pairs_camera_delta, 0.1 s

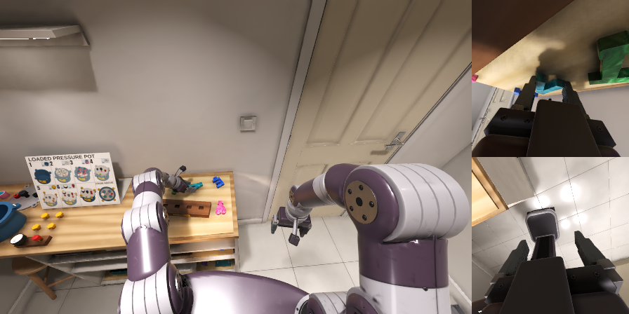R 191 274 631, 0 73 68, 99 8 -9, 94. L -270 181 1023, 43 32 84, -68 -51 53, 53. Base. Camera 1688, 0 -73 -69

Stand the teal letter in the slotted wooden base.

R: position x=+0 y=+0 z=+0 rotation rx=+0.1 ry=+0.0 rz=+0.0 | L: position x=+0 y=-16 z=-24 rotation rx=+0.4 ry=-1.6 rz=+4.6 grip=-10 | base forward=+0 left=+0 turn_left=+0.0
